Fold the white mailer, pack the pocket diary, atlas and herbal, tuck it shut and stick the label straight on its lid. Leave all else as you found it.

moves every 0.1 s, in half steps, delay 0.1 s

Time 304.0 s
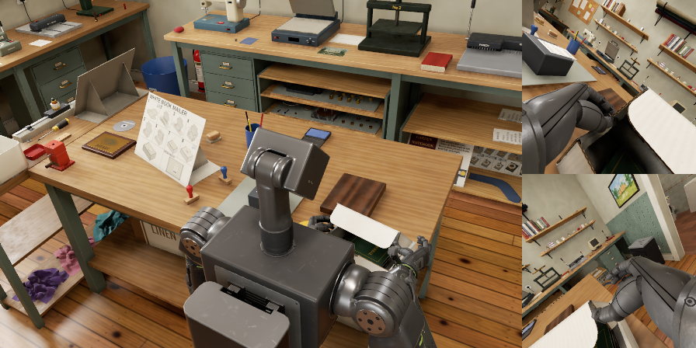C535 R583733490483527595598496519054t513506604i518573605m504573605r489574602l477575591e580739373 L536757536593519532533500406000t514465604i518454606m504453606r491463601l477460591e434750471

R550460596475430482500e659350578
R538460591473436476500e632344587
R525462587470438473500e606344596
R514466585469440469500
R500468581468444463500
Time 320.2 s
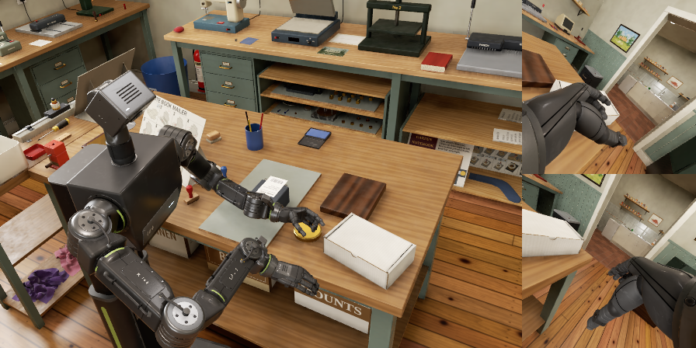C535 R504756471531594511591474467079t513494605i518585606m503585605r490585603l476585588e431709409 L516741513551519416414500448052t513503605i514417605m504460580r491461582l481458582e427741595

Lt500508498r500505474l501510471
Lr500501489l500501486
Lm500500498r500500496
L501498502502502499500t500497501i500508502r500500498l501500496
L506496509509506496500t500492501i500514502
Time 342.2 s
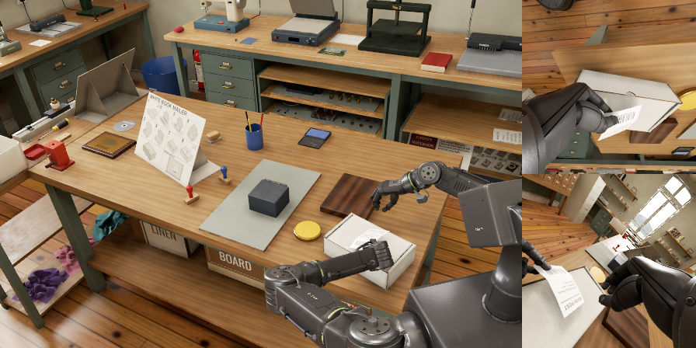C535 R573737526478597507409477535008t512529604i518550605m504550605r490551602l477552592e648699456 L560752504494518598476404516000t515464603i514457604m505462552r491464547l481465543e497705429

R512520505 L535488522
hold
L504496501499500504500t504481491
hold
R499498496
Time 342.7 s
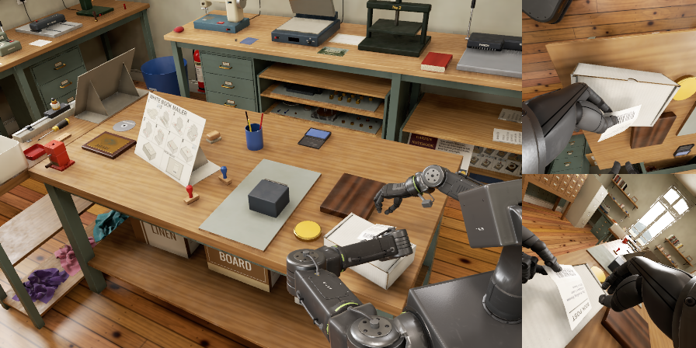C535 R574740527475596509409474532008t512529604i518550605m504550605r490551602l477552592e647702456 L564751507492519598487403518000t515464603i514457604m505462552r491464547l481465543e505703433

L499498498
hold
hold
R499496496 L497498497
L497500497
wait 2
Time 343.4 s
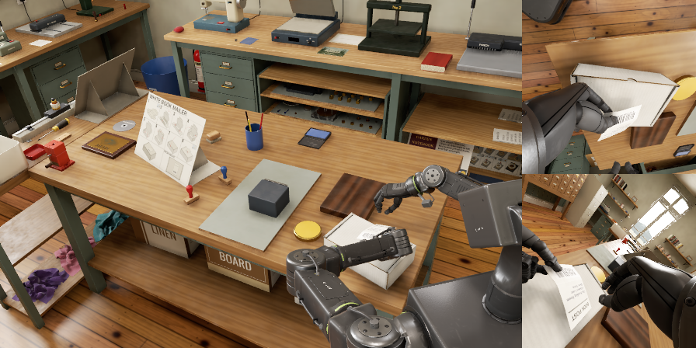C535 R574740527475597509409474532008t512529604i518550605m504550605r490551602l477552592e647702456 L564751507492519598487403518000t515464604i514457604m505462552r491464547l481465543e505703433

hold
R499504496 L499500498502502508500t503481491
R499510496 L499500498502504516500
R498514499 L500502500504506530500
R499516498 L502504501504508540500
R500516500 L502506501504510547500
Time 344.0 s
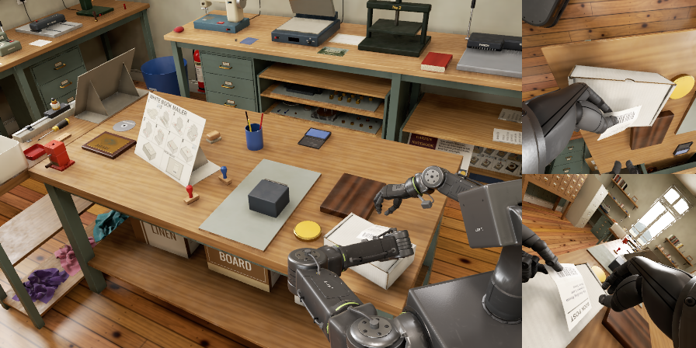C535 R574741527475597509409474532008t512529604i518550605m504550605r490551602l477552592e647702456 L564751507493517598497402517000t514464603i514457604m505462552r491464547l481465543e507702435

R499518498 L502506501503510545500
R499516498 L502504501504508538500
R499514498 L502504499504506530500
hold
hold
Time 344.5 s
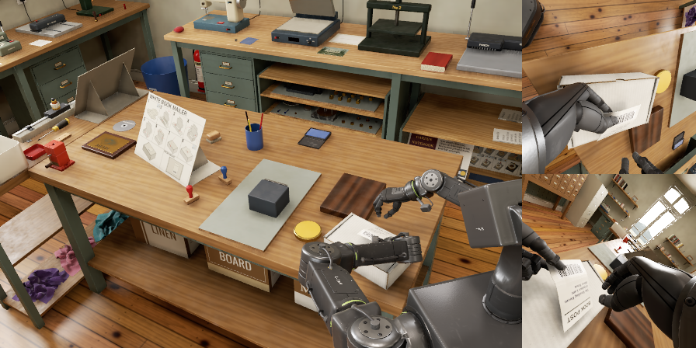C535 R574745528475596509409474532008t512529604i518550605m504550605r490551602l477552592e646704455 L565753508494513599524404514000t514464603i514457604m505462552r491464547l481465543e514701437

L499498496501500504500
hold
L499498498
hold
hold
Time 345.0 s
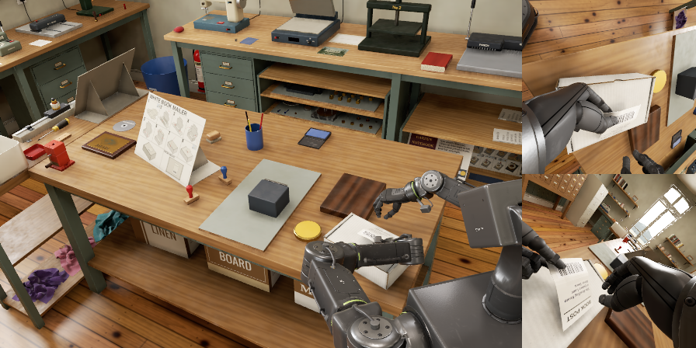C535 R574745528475597509409474532008t512529604i518550605m504550605r490551602l477552592e645704455 L565753508494512599527405513000t514464603i514457604m505462552r491464547l481465543e514701437

R497516495 L499504498t502481491
R496534493 L499510498502500501500
R494550493 L499514498
R494554493 L499516498503500503500
R496554493 L499518498
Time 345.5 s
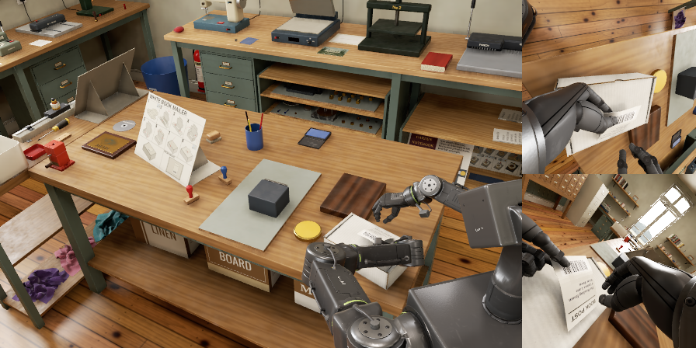C535 R573752527475597509409474532008t512529604i518550605m504550605r490551602l477552592e643707455 L565755508494511599528405512000t513464603i514457604m505462552r491464547l481465543e515702436

R496550493 L499516498503498503500
R496542493 L500510500
R498534494 L502506501
R498528494 L502502501
R499526496 L505500503
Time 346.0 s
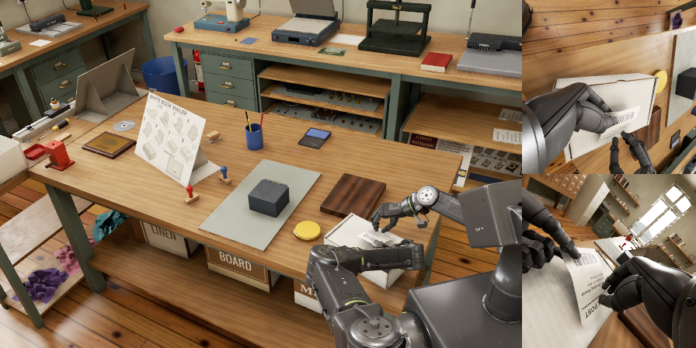C535 R573760527475596509409474532008t512529604i518550605m504550605r490551602l477552592e640711453 L565757508493510599529405511000t513464603i514457604m505462552r491464547l481465543e517703436

R499524496
R499522496 L504498501
R499516496 L502498501
hold
Rt500496501
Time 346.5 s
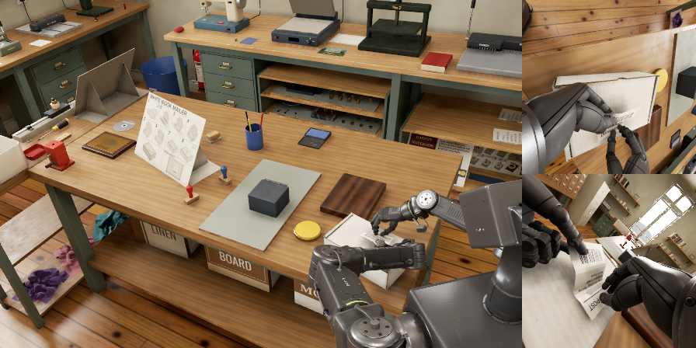C535 R573763527475596509409474532004t513533603i518550605m504550605r490551602l477552592e638712453 L566757509493510599529405511000t512464603i514457604m505462552r491464547l481465543e519704436

Rt499494502 L498500499
Rt499492503
Rt499491503
Rt499490503
Rt499489503
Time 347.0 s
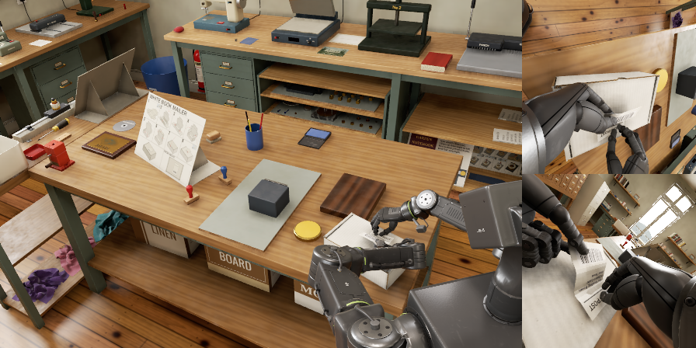C535 R573763527475596509409474532003t513534603i518550605m504550605r490551602l477552592e638712453 L566757509493510599529405511000t512464603i514457604m505462552r491464547l481465543e519704436

Rt498488503
Rt498487503
Rt498486503 L498500501
Rt498485503
Rt498484503
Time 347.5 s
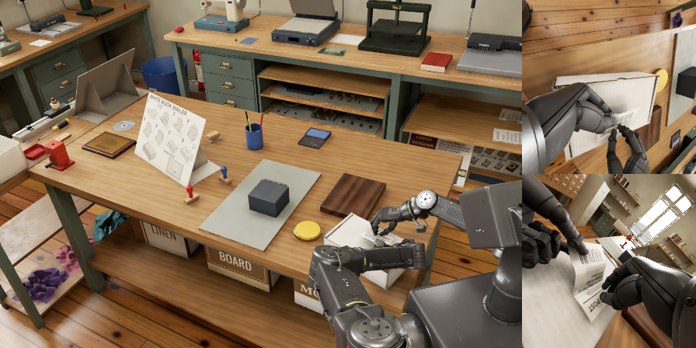C535 R573763527475596509409473532004t513533603i518550605m504550605r490551602l477552592e638712453 L566757509493510599529405511000t512464603i514457604m505462552r491464547l481465543e519704436

Rt498483503
Rt498483503
Rt498482503
Rt498481503 Lt502490496i501509496
Lt501500500i500501500
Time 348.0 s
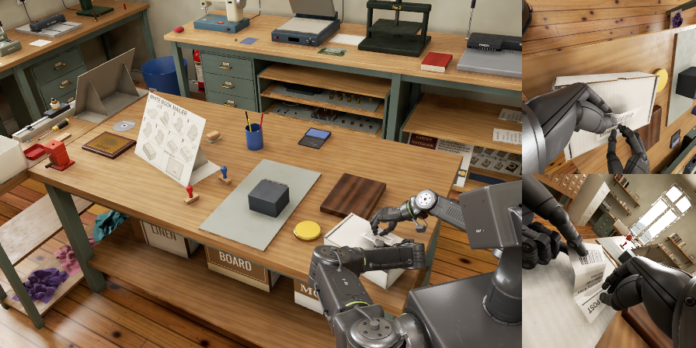C535 R572763527475596509409473532005t513532603i518550605m504550605r490551602l477552592e637712453 L566757509493510599529405511000t512464603i514457604m505462552r491464547l481465543e519704436

Rt498480503 Lt500501500i500499500
Rt498480503 Lt500502500i500498500
Rt498479503 Li500498500
Rt498479503 Lt501502500i500497500
Rt498479503 Lt501509500i499489500m500501504r500500502l501502502
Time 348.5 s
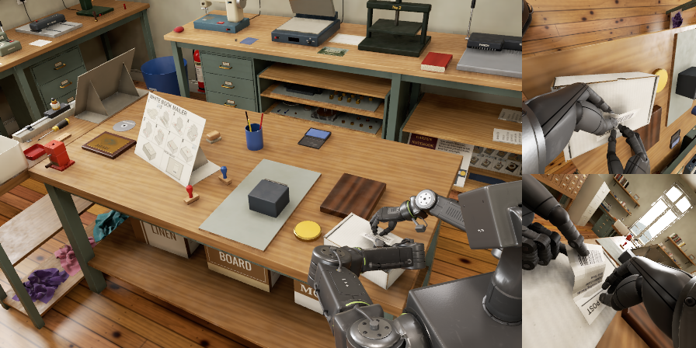C535 R572763527475596509409473532006t513531604i518550605m504550605r490551602l477552592e637712453 L566757509493510599529405511000t512467604i514454605m505462552r491464547l481465543e519704436

Rt498478502 Lt501516501i499481500r500501503l500501502
Lt500518501i498475499m500501507r500502506l500502505
Li499479499m500500504l500500503
Rt499478502 Lt500507500i499485499m500500505r500500503l500500502
Lr500500502l501500501
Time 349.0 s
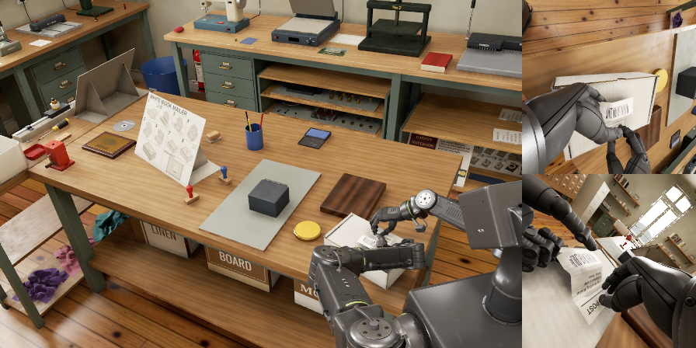C535 R572763527475596509409473532009t512528604i518550605m504550605r490551602l477552592e637712453 L566757509493510599529405511028t512486605i512427604m505463560r491466553l481466547e519704436

Li500497500l500500501
Li500499500m500500501r500500502l500500501
Rt499482502 Li500501501l500500501
Li500502501
Rt499483502 Li500504501l501500501
Rt500484503 Li500505501
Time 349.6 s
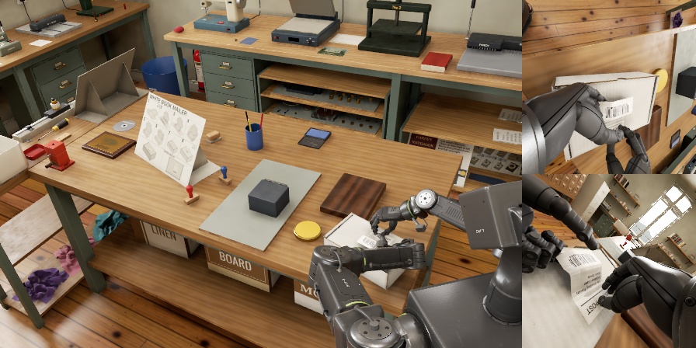C535 R572763527475596509409474532010t512527604i518550605m504550605r490551602l477552592e637712453 L566757509493510599529405511029t512487604i512428605m505464562r491466555l481466549e519704436

L496496491i500505500
Rt500485502 L485492475i500504500l500501501
Rt500485502 L477486459i500503500
L470484448
Rt499485502 L470474440e450472497
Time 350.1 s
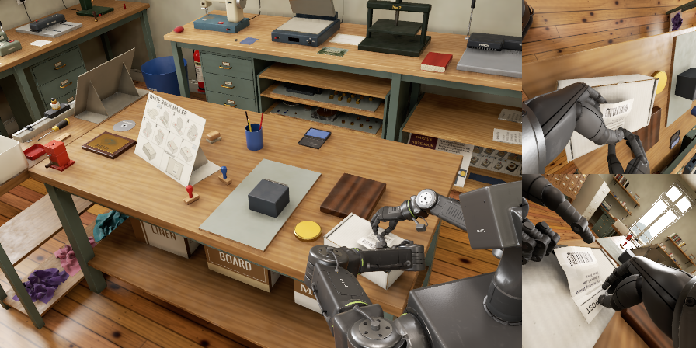C535 R573763527475596509409474532009t515528605i518550605m504550605r490551602l477552592e638712453 L564756506493510599529405511027t512487604i511432606m505464562r491466555l482467550e514703436

L473460427500500500500i502504500e461426510
Rt491484502 L479440419i502505500e481378522
Rt490484501 L487424419i502504499e505342526
Rt490485501 L494420431e523342519
Rt490486501e496498501 L499426442e529360509
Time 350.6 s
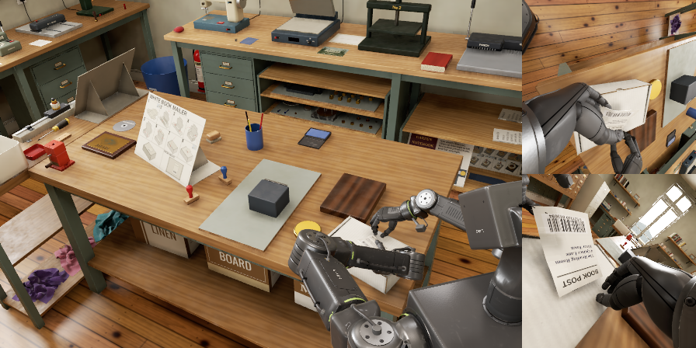C535 R572763526475596509409474532010t516528605i518550605m504550605r490551602l477552592e637712453 L560746491495509599528405510025t512487604i513436605m505464562r491466555l482467550e510682439

R498506494t490487501 L500444459e525400502
R487492483t489487501 L500466475
R471488468 Li499499501
R459496455t492490501
R459506453 Li499498501
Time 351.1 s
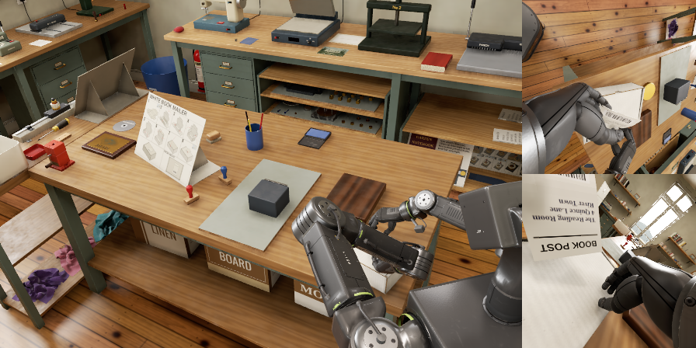C535 R570762524476597509409474532018t506520605i518550605m504550605r490551602l477552592e641712453 L560738485494510599529405511025t512487604i513436605m505464562r491466555l482467550e513669439

R469516461t502500500
R481516474t506504501 Li500499500
R488508485t510506501
R480500478498498501500t513507501
R461490463t515507501
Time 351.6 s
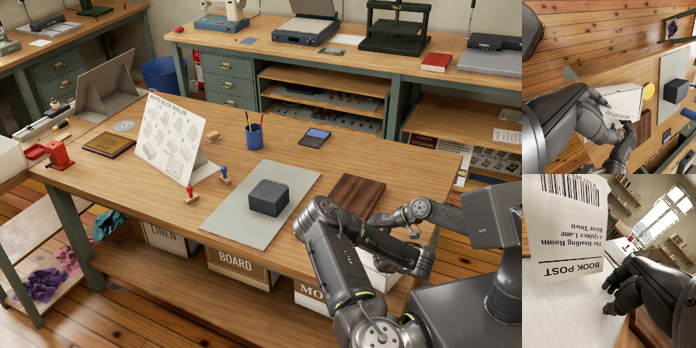C535 R565762519476597509409474532015t501522605i518550605m504550605r490551602l477552592e642713452 L560737485494510599529405511025t512487604i513434606m505464562r491466555l482467550e513669439

R452492453t514506500
R457500453
R470512464t501502499 Li500500499
R481516476t497501499
R491504488e494498502
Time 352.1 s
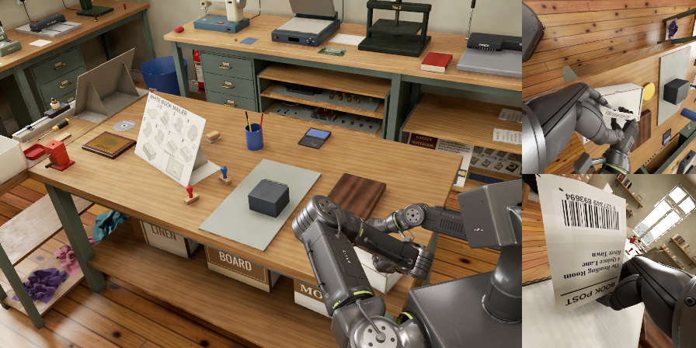C535 R558763512476597509409474532008t516529605i518550605m504550605r490551602l477552592e643714452 L560737485493510599529405511025t512487604i513434605m505464562r491466555l482467550e513669439

R497482495t497500500
R501450496
R509412494
R518382489 Li500500501
R528364487
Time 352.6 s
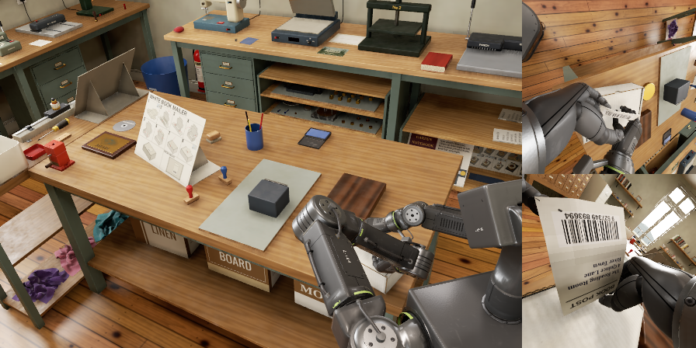C535 R558756511476597509409474532008t512529604i518550605m504550605r490551602l477552592e647708454 L560737485493510599529405511025t512487604i513434605m505464562r491466555l482467550e513669439

R529354486e549430512
R530352488e544430509
R528362489e534430510
R522382490 Li500501500
R516414490
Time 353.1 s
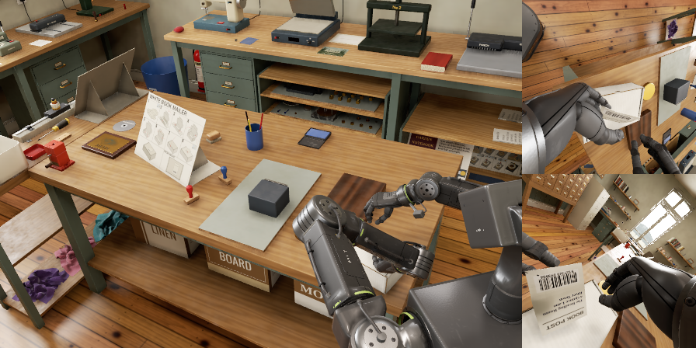C535 R563728509476597509409474532008t512529604i518550605m504550605r490551602l477552592e656695455 L560737485493510599529405511026t512487604i513434606m505464562r491466555l482467550e513669439

hold
R503476495
Li500500499
R499496498
hold
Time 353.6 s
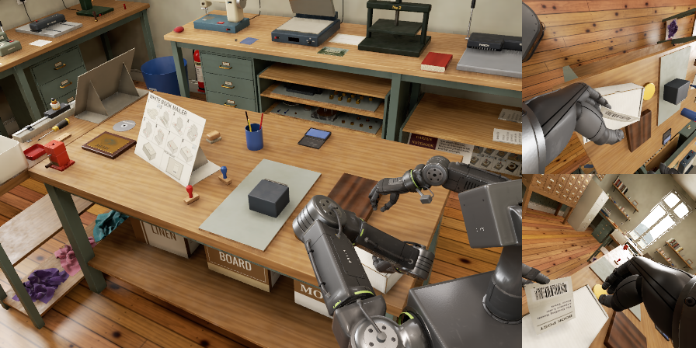C535 R565720509476597508409474532008t512529604i518550605m504550605r490551602l477552592e657692455 L560737485493510599529405511025t512487604i513435605m505464562r491466555l482467550e513669439

hold
hold
hold
L499498496
Li499499501
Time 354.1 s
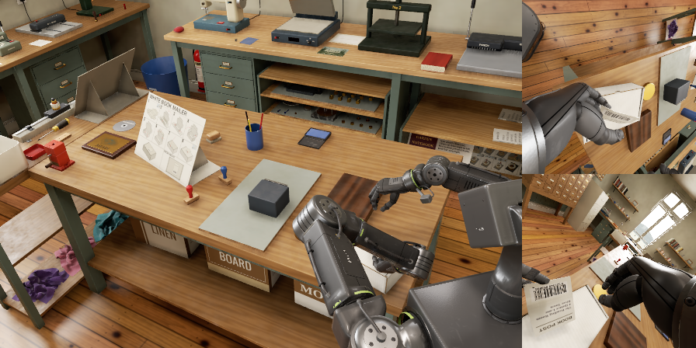C535 R565720509475597508409474532008t512529604i518550605m504550605r490551602l477552592e657692455 L560737485493510599529405511025t512487604i513434605m505464562r491466555l482467550e513669439

hold
Li500500501
hold
hold
hold
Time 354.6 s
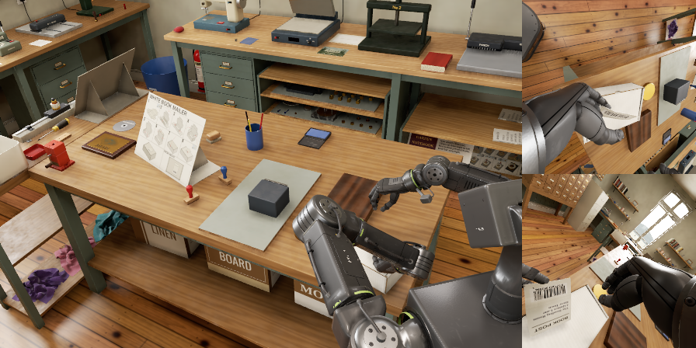C535 R565720509475597508409474532008t512529604i518550605m504550605r490551602l477552592e657692455 L560737485493510599529405511026t512487604i512434606m505464562r491466555l482467550e513669439

hold
Li500501499
hold
Li500500499
hold
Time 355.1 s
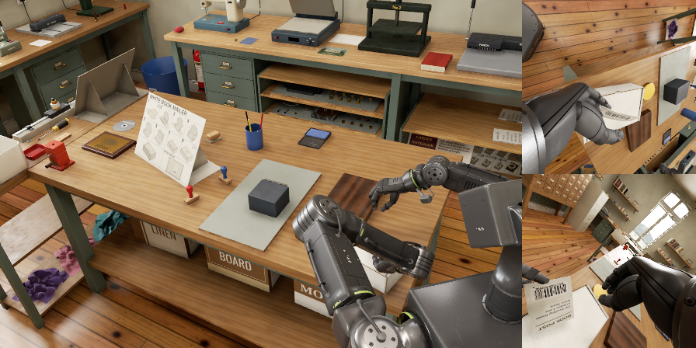C535 R565720509475597508409474532008t512529604i518550605m504550605r490551602l477552592e657692455 L560737485493510599529405511025t512487604i513435605m505464562r491466555l482467550e513669439

hold
hold
hold
hold
Li500500501
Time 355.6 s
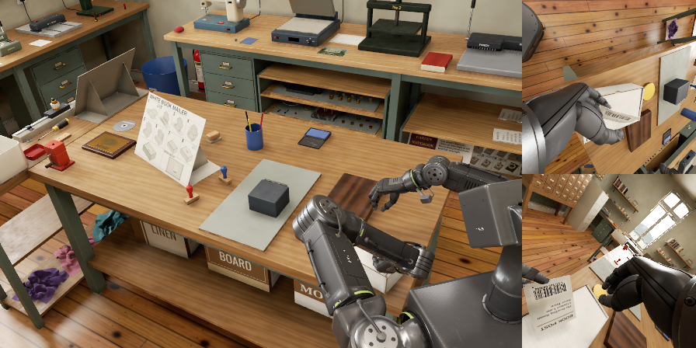C535 R565720509475597508409474532008t512529604i518550605m504550605r490551602l477552592e657692455 L560737485493510599529405511025t512487604i513434605m505464562r491466555l482467550e513669439

hold
hold
hold
hold
hold
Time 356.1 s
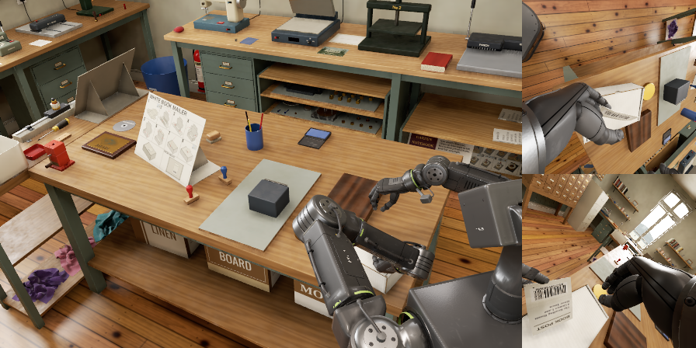C535 R565720509475597508409474532008t512529604i518550605m504550605r490551602l477552592e657692455 L560737485493510599529405511025t512487604i513434606m505464562r491466555l482467550e513669439

hold
hold
Li500500499
hold
hold
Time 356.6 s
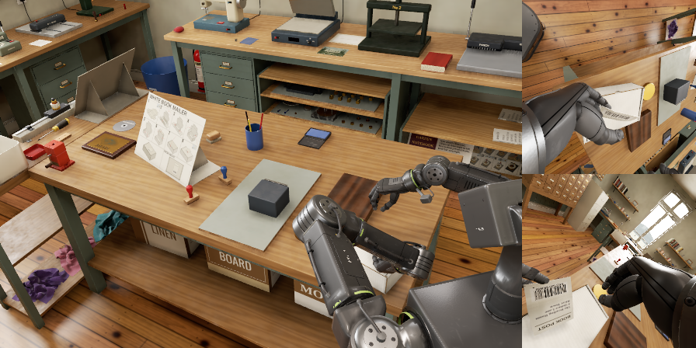C535 R565720509475597508409474532008t512529604i518550605m504550605r490551602l477552592e657692455 L560737485493510599529405511025t512487604i513434605m505464562r491466555l482467550e513669439

hold
hold
hold
hold
Li500500501
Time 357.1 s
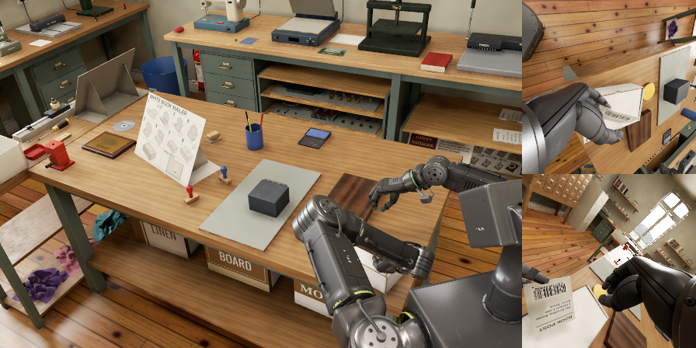C535 R565720509475597508409474532008t512529604i518550605m504550605r490551602l477552592e657692455 L560737485493510599529405511025t512487604i513434605m505464562r491466555l482467550e513669439

hold
R502504501501500502500 L500500500499498496500
R507518511503500510500 L498502507498496486500
R514536521506500515500 L498504517499492471500
R518550530508500521500 L495506528499488455500
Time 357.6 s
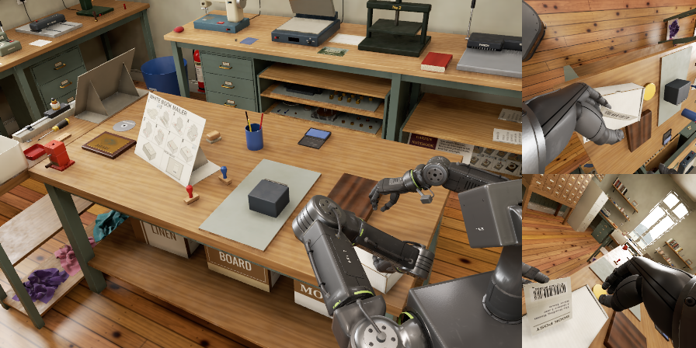C535 R566721510473596509409472531008t512529604i518550605m504550605r490551602l477552592e658694455 L560737485493511599525404512026t512487604i513434606m505464562r491466555l482467550e511669439

R522558536509500525500 L496510538497484443500
R522560538509500527500 L493516545497482433500
R523562540509502527500 L492520550496482431500i500500499
R525562539511502526500 L491528554497484433500
R524560537511502526500 L491532552497486441500
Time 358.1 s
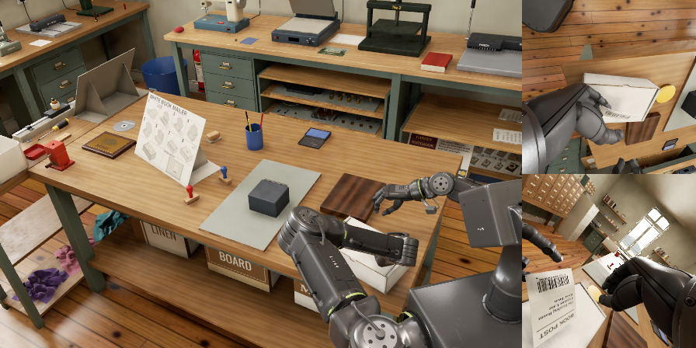C535 R569732517458590514415455529008t512529604i518550605m504550605r490551602l477552592e658707451 L559741494487517598484402515025t512487604i513434605m505464562r491466555l482467550e500677436

R521556534509502525500 L491532544498488451500
R517546526507502519500 L492526533499490465500
R510530516 L496516518500494477500
R505514505503500505500 L498506507501498489500
R502504499
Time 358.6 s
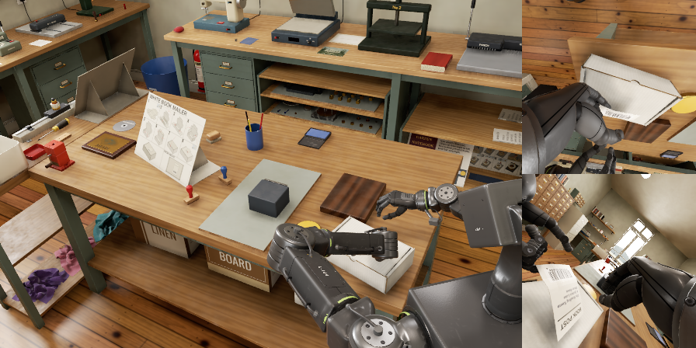C535 R573742524446582518422443527008t512529604i518550605m504550605r490551602l477552592e653716448 L558746502485523596457411514025t512487604i513434605m505464562r491466555l482467550e496684434

L499498498i500501501
hold
hold
hold
hold
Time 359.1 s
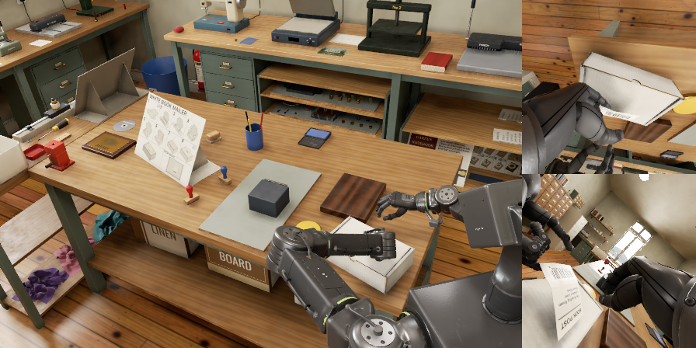C535 R573742524446582519423442527008t512529604i518550605m504550605r490551602l477552592e653716448 L558746502486522596456411514025t512487604i513435606m505464562r491466555l482467550e496684434

hold
hold
Li500500499
hold
R499506496 L504504499503504503500i500499499
